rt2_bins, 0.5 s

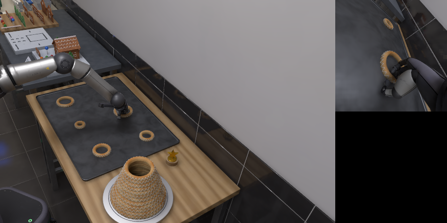R 497 -493 9, 0 0 -100, 98 18 0, 12, tips 14 22 91, 14 57 92, 5 37 62, -9 34 55. Base. Camera -652 -1095 1022, 77 23 -60, 35 -93 9

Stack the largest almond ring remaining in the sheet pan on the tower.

0 128 128 126 128 128 128 235 128 132 128 128 124 128 128 128 128 128 128 128 128 128 128
